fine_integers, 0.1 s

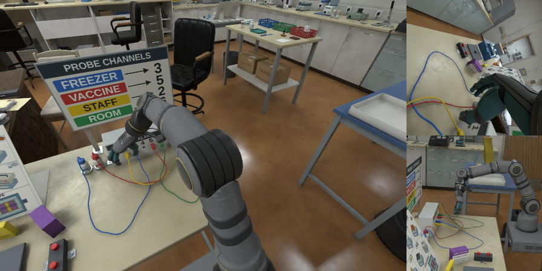R 515 146 149, 28 5 -96, -17 99 0, 44, tips 13 11 105, 20 68 106, 5 68 106. Base. Camera 14 119 622, 67 -35 -66, -47 -88 0
51453,14621,14918,-2432,28395,304,4379,1279,1142,10472,1996,6775,10583,506,6787,10578,0,0,0

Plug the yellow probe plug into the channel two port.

50960,14638,15188,-2462,28447,309,4414,1289,1107,10471,1993,6800,10584,502,6797,10573,16,-2,-3
